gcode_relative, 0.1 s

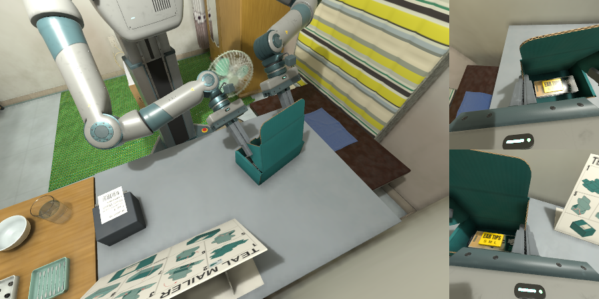R 631 29 128, 83 2 -55, 2 -100 0, 2. L 632 225 147, 62 1 -78, 0 -100 -1, 2. Base. Camera 916 -241 661, -51 31 -80, 58 81 -6

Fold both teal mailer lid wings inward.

T1 G91 G1 X-2.7 Y0.1 Z-5.0 A0.1 B-4.3 C-0.1 S0.0
T2 G91 G1 X-4.3 Y-0.3 Z-4.9 A-0.2 B-4.0 C0.4 S0.0
